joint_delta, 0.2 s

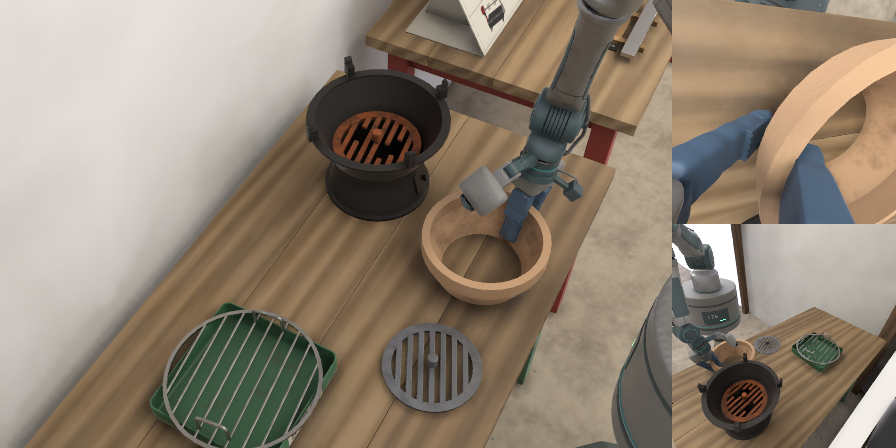R joints 17 55 116 50 21 -66, 465 -59 26, 0 28 -96, 0 96 28, 15. Torso joints 285. Camera -1 787 1218, 46 -42 -78, -70 -72 -3

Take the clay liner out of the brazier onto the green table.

R500502500502500497525
